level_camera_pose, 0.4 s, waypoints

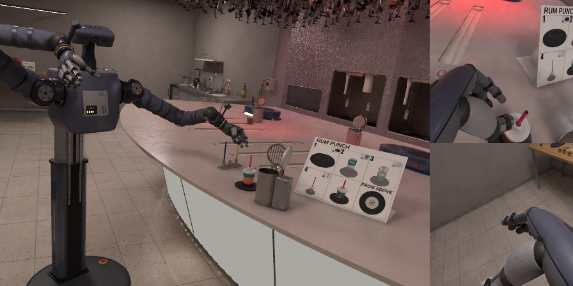R -410 97 1160, 82 56 -11, -18 7 -98, 96, tips 15 -12 123, 21 106 124, 4 106 125, -13 107 122, -28 104 102. L 180 383 1635, 49 71 -51, -70 -2 -71, 11, tips 15 -29 124, 15 -65 126, 7 -44 73, -9 -40 66, -21 -39 60. Base. Camera 584, 2 23 97, 100 -10 0
R397524540582556489482507402096t500500500i500500500m500500500r500500500l500500500 L545596659549571449430498429011t500500500i500500500m500500500r500500500l500500500 B500500500

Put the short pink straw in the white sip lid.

L540586664549571449430498429011r500499499
